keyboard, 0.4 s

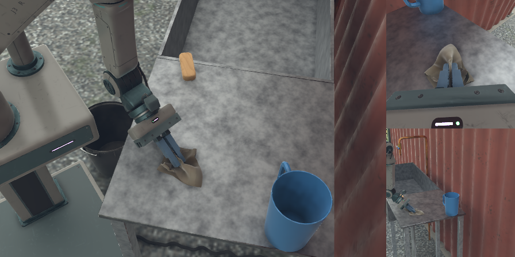R -35 806 522, 55 60 -59, -73 0 -68, 5. Camera 825, 0 80 61, 100 0 0

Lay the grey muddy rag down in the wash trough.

> a3 r1 s1 x5
